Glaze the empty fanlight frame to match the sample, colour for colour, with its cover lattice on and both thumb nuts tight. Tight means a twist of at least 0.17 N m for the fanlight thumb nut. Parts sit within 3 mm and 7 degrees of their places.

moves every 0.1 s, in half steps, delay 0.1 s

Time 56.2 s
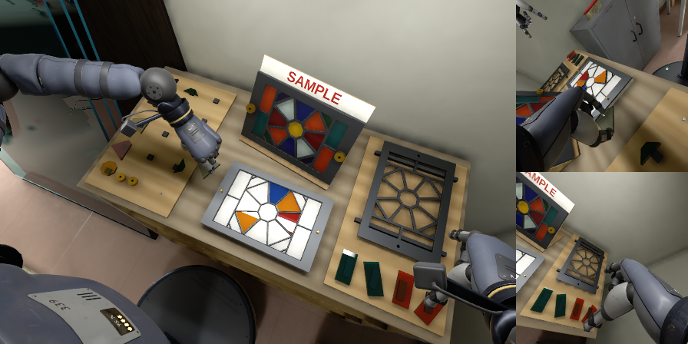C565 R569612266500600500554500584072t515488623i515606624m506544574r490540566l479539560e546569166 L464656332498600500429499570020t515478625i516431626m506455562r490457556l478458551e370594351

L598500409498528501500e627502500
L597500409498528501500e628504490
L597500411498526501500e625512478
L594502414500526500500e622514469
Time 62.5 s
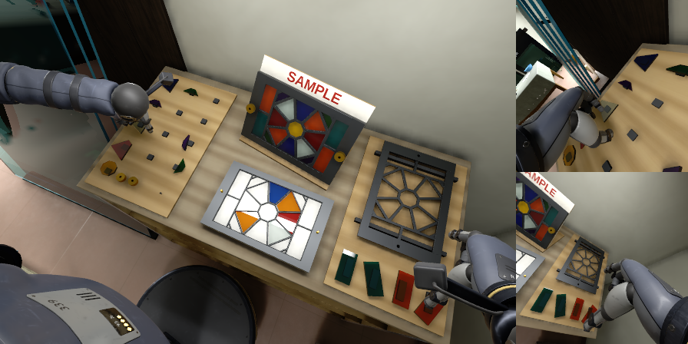C565 R570612266500600500554500584072t515488623i515606624m506544574r490540566l479539560e546568166 L413660370500600500577500437024t515480624i515426626m506456574r490459566l478461559e355593347

L463510530500458500500
L478516517500476500500
L490516509500488500500
L497510503
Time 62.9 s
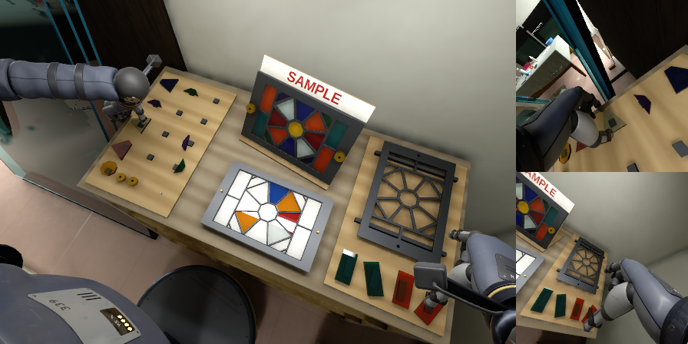C565 R570612266500600500554500584072t515488623i515606624m506544574r490540566l479539560e546568166 L406663376500600500591500460024t515480624i515426626m506456574r490459566l478461559e355594346

hold
hold
L499506502t500503500i500497500
L499512502t500507500i500494500
L501514502t500506500
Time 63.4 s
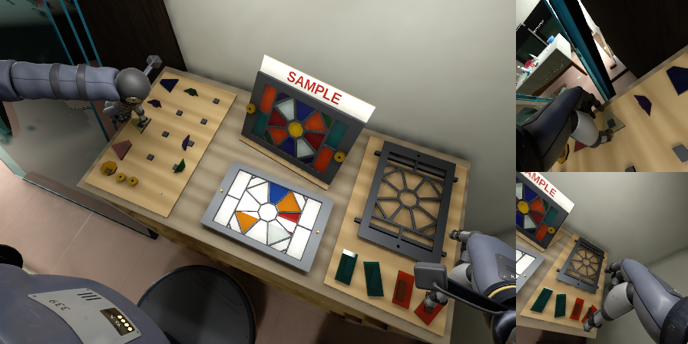C565 R570612266500600500554500584072t515488623i515606624m506544574r490540566l479539560e546568166 L406664376500600500592500461025t515481624i515425626m506456574r490459566l478461559e355595346

L501512502
L500508500
hold
hold
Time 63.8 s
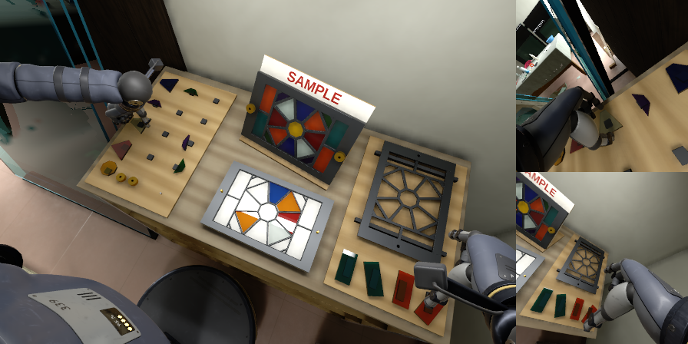C565 R570612266500600500554500584072t515488623i515606624m506544574r490540566l479539560e546568166 L406666377500600500592500461033t515487624i515420626m506456574r490459566l478461559e355596346

hold
Lt501493500i500505500
hold
Lt500494500i500505500
Lt499500500i500505500
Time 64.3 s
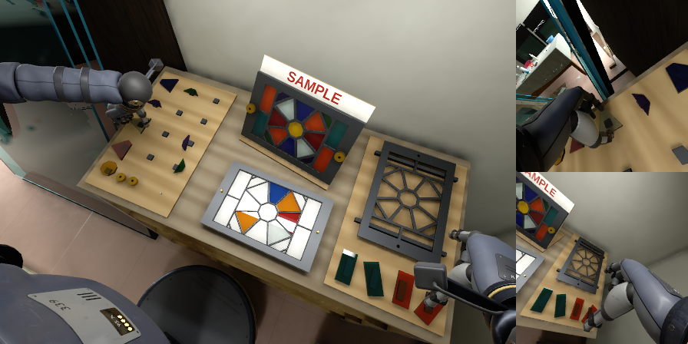C565 R570612266500600500554500584072t515488623i515606624m506544574r490540566l479539560e546568166 L406666376500600500592500461026t515481625i515424626m506456574r490459566l478461559e355596346

Lt500498500i500503500
Lt500492499i500508499m500500498r500500499l501500499
L500500500t501489498i501510498m500500497r500500497l501500497
L500498500t501489498i501511498m500500497
Lt501489498i501511498m500500497r500500497l501500497
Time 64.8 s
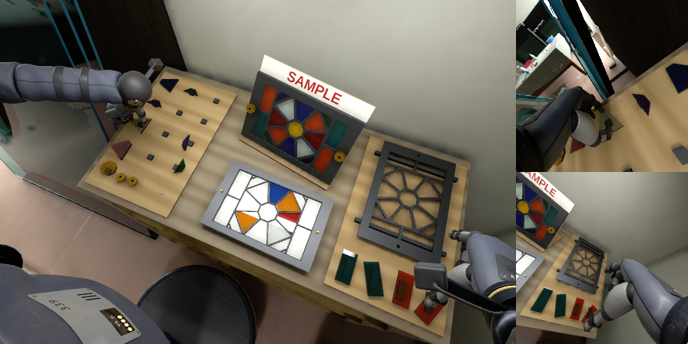C565 R570612266500600500554500584072t515488623i515606624m506544574r490540566l479539560e546568166 L406666376500600500592500461020t515477624i515429625m506456572r490459564l479461557e355596346

L500498500t501488498m500500497r500500497l500500498
L500496500i501512497m500500497l500500498
L500494500m500500497r500500497l500500498
L500492500
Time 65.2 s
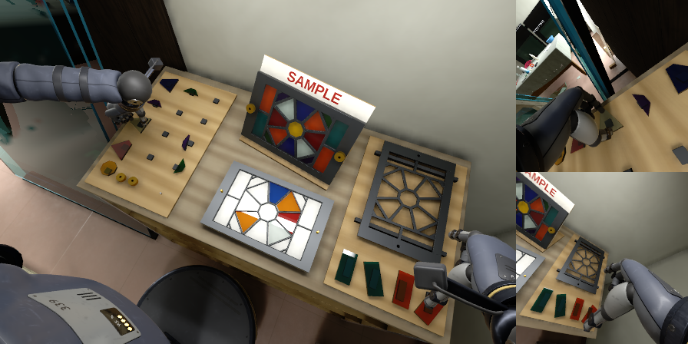C565 R570612266500600500554500584072t515488623i515606624m506544574r490540566l479539560e546568166 L406666377500600500592500461019t515477624i515429625m506456568r490460560l479461555e355596346

L500488500m500500497r500499497l500499498
L500480500
L500474500m500500497l500499498
L500478500m500499498r499499499l500499499
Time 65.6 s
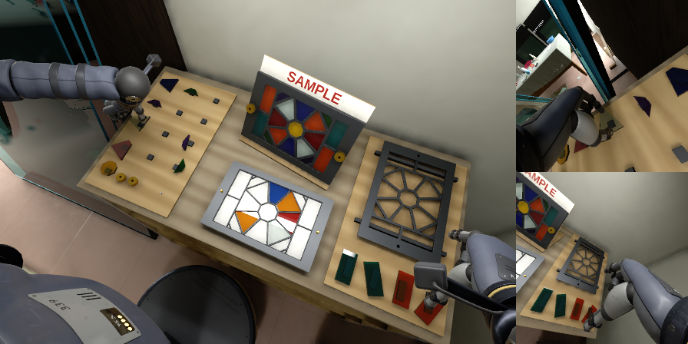C565 R570612266500600500554500584072t515488623i515606624m506544574r490540566l479539560e546568166 L406662377500600500592500460019t515477625i515430625m506456565r490459557l479460552e355595346

L500488500
hold
Lr500499499l500499499
hold
L503494497501504502500
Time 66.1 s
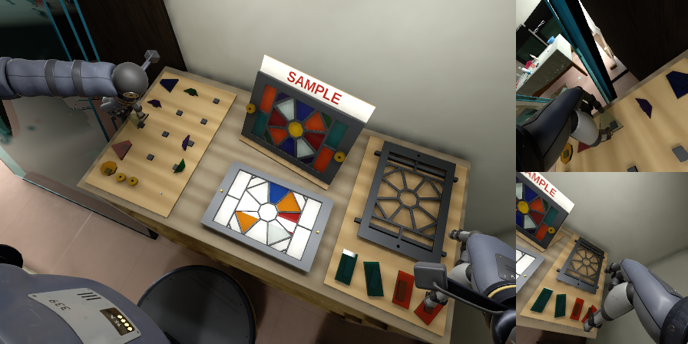C565 R570612266500600500554500584072t515488623i515606624m506544574r490540566l479539560e546568166 L406660377500600500592500461020t515477625i515430625m506455563r490458556l478459551e354594346

L510484493501512502500
L523482485500528500500
L538486474500548500500e500488500
L551492467500564500500e504486501
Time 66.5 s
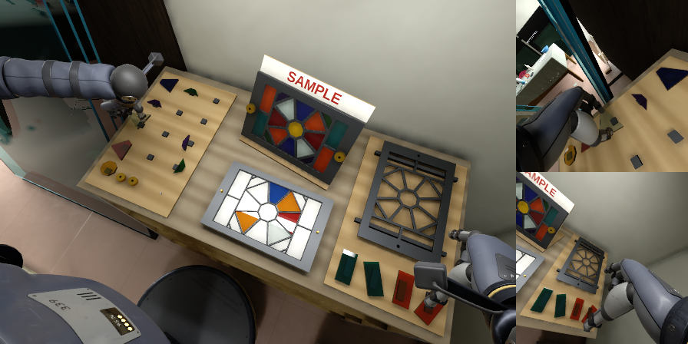C565 R570612266500600500554500584072t515488623i515606624m506544574r490540566l479539560e546568166 L409657374500600500585500447020t515477625i515430625m506455563r490457556l478458551e354593346

L560496462500572500500e507486502
L561496459498576501500
L561496459498576501500
L559498460498576501500
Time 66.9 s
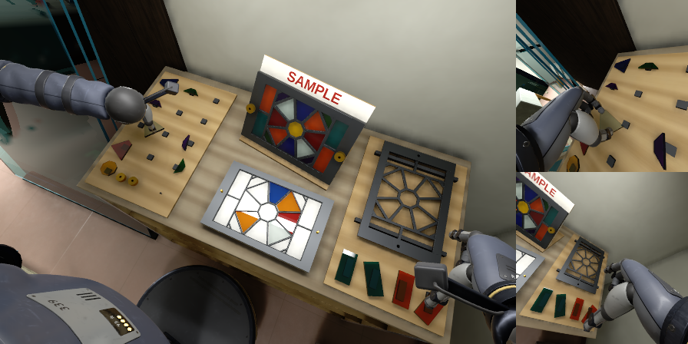C565 R570612266500600500554500584072t515488623i515606624m506544574r490540566l479539560e546568166 L422656366499600500545500411020t515477625i515430625m506455563r490457556l478458551e355590347

L561498459498576501500
L561500459498578499500e495492497
L561500459498578499500e499488498
L562500461498576499500
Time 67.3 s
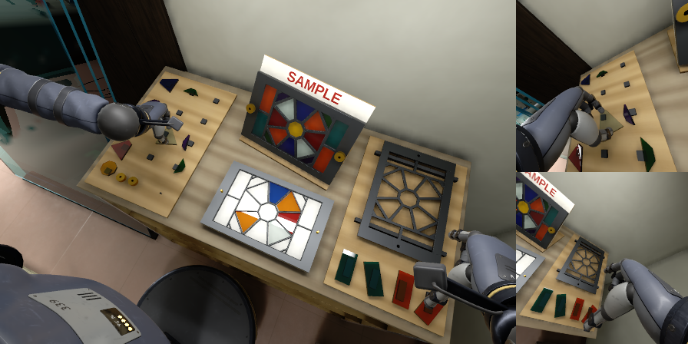C565 R570613266500600500554500584072t515488623i515606624m506544574r490540566l479539560e546568166 L435656357498600499489499401020t515477625i515430625m506455563r490457556l478458551e356590347

L562500461498576499500
L559502460498576499500
L562500461498576499500
L562500461496578499500e518486505
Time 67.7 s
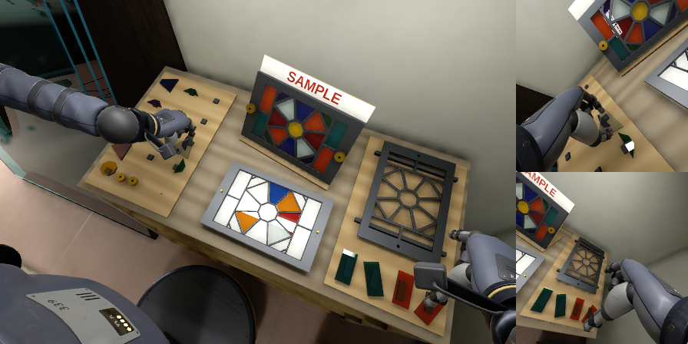C565 R570612266500600500554500584072t515488623i515606624m506544574r490540566l479539560e546568166 L449656349497600500437498423020t515478625i515430625m506455563r490457556l478458551e357589347

L562498461496578499500
L562498461496576499500
L564498461496576499500
L562500461496576499500
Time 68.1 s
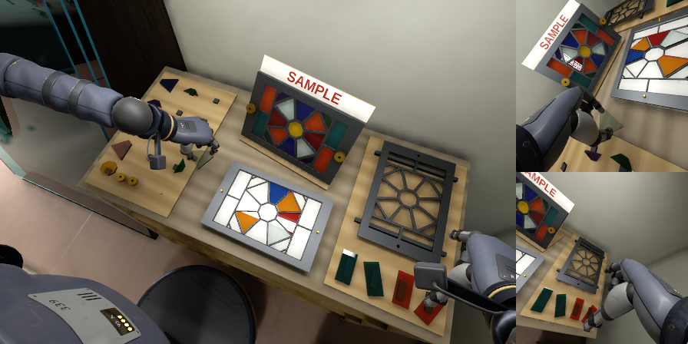C565 R570612266500600500554500584072t515488623i515606624m506544574r490540566l479539560e546568166 L462656340496600500404496471020t515477625i515430625m506455563r490457556l478458551e363586349

L562500463496576499500
L562500463496576499500
L564500461496576499500
L564502461496578499500
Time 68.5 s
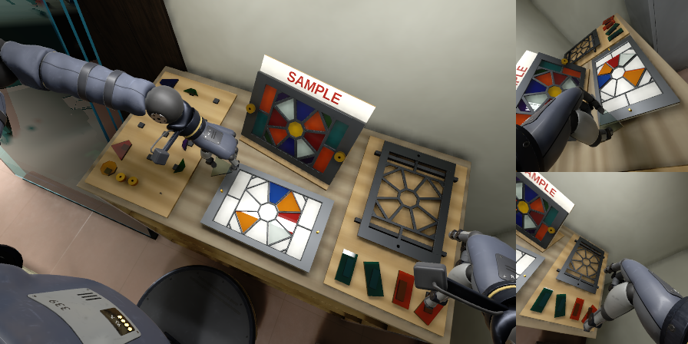C565 R570612266500600500554500584072t515488623i515606624m506544574r490540566l479539560e546568166 L475656332495600500404495527020t515477625i515430625m506455563r490457556l478458551e377586351

L562504461496578499500
L560504462495576497500e599542490
L560504462495574497500e609530481
L554506463496566499500
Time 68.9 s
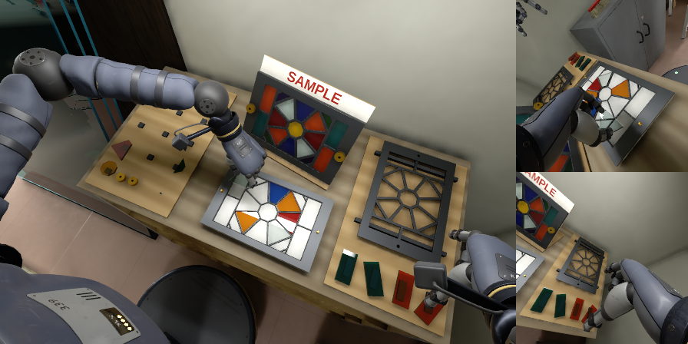C565 R570612266500600500554500584072t515488623i515606624m506544574r490540566l479539560e546568166 L489657324495600499434498575020t515478625i515430625m506455563r490457556l478458551e397595351

L543510469498556501500
L530516481500540500500
L514528492500520500500
L504526499
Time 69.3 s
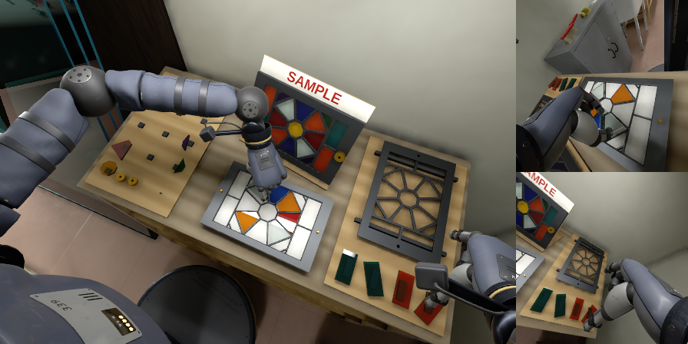C565 R570612266500600500554500584072t515488623i515606624m506544574r490540566l479539560e546568166 L498660318494600499465499594020t515478625i515430625m506455563r490457556l478458551e416600345

L500514500
L500502500499500498500
hold
L500500500500500500500
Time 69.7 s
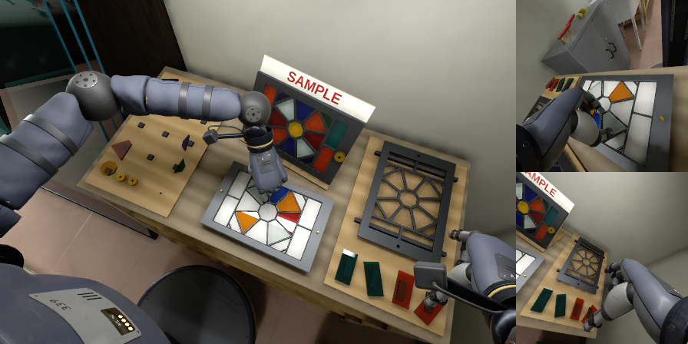C565 R570612266500600500554500584072t515488623i515606624m506544574r490540566l479539560e546569166 L498663318495600498466500594020t515478625i515430625m506455563r490457556l478458551e418603345

hold
L498500501
L498502501
L500506500
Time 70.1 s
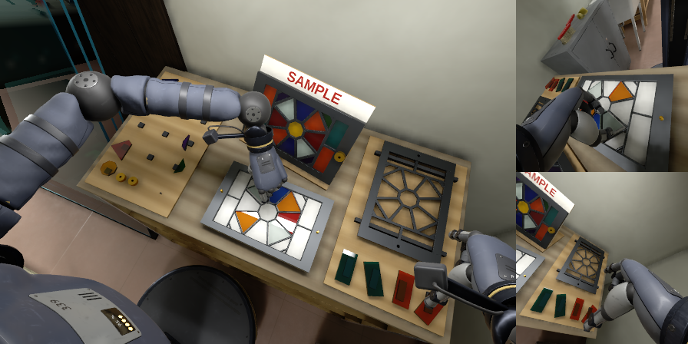C565 R570612266500600500554500584072t515488623i515606624m506544574r490540566l479539560e546569166 L498663318495600498466500594020t515478625i515430625m506455563r490457556l478458551e418603345

L500510500
L500512500
L500510500
hold
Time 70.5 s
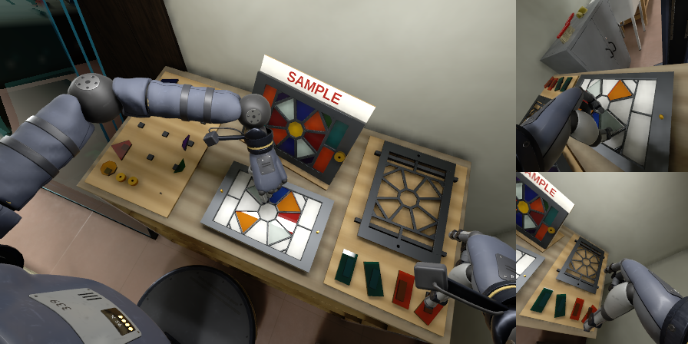C565 R570612266500600500554500584072t515488623i515606624m506544574r490540566l479539560e546569166 L498665318495600498466500594020t515478625i515430625m506455563r490457556l478458551e418604344

L498502501
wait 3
Lt500489498i501510498m500500501l500500501
Lt500494499i501505499m500501505r500501502l500500503
Lt500501500i500498500m500502508r500502505l501502506
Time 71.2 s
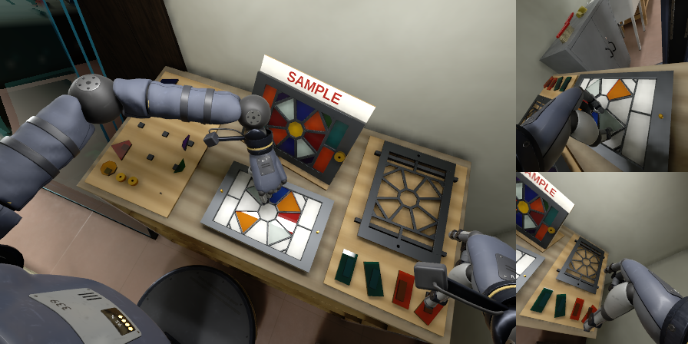C565 R570612266500600500554500584072t515488623i515606624m506544574r490540566l479539560e546569166 L498666318495600498466500594020t515478625i515430625m506455563r490457556l478458551e418605344

Lt500503500i500496500m500500506r500502509l501502507
Lm500500506l500501503
Lm500500504l500500502
Lr500500502l500500501
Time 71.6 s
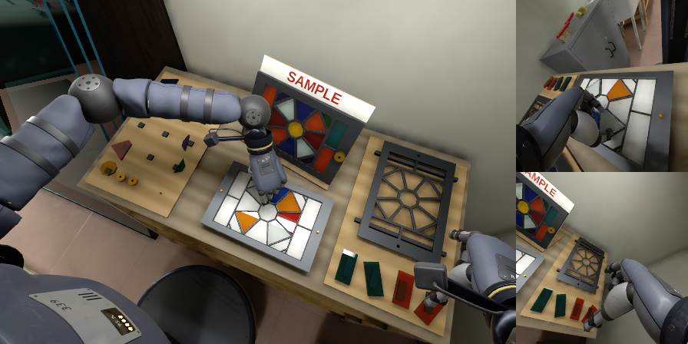C565 R570612266500600500554500584072t515488623i515606624m506544574r490540566l479539560e546569166 L498666318495600498466500594023t515479625i515426625m506456571r490460564l478460558e418605344

Ll501501502
L500498500
L500494500
L494486502500498500500
L485476504502492499500e481478512
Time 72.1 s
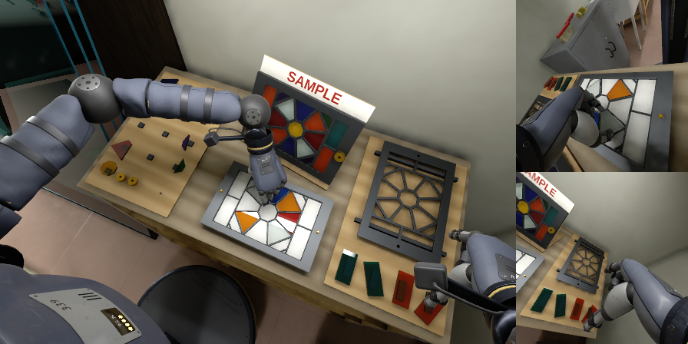C565 R570612266500600500554500584072t515488623i515606624m506544574r490540566l479539560e546569166 L498665318495600499466500594024t515480625i515426625m506457574r490460566l479461559e418604344

L462474513504480499500e445470524
L429480527506462498500e398468536
L400488537507448496500e354472536
L383492542508440493500e332468524
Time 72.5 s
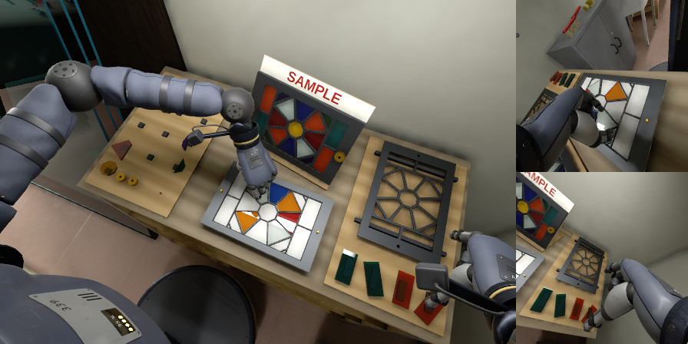C565 R570613266500600500554500584072t515488623i515606624m506544574r490540566l479539560e546569166 L489661321495600501452497588024t515480625i515426625m506457574r490460566l479461559e406599349

L377496542508436493500e329468506
L379498542507434494500e333470486
L381498541506434492500e334476467
L379498542505436490500
